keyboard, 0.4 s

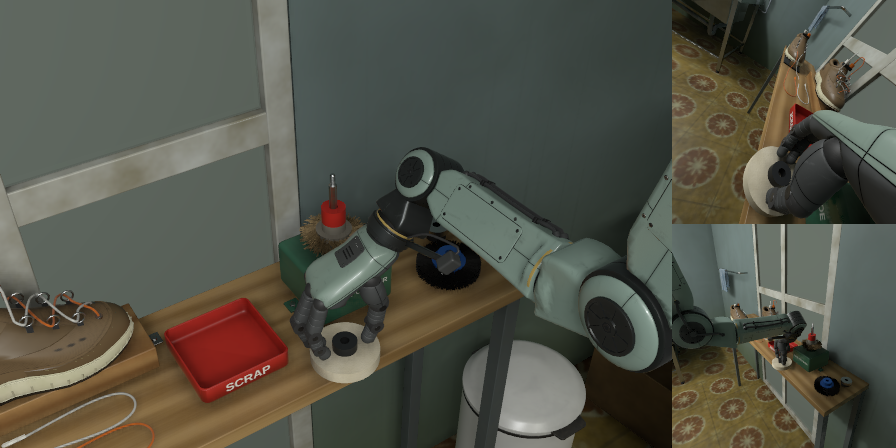R -2 790 763, 0 100 0, -96 0 -29, 48, tips 19 22 149, 30 89 150, 8 90 150, -13 50 77. Camera 827, -1 61 79, 100 2 0

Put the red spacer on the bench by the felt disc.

> a1 r38 w3 e4 ring 0 -1 1
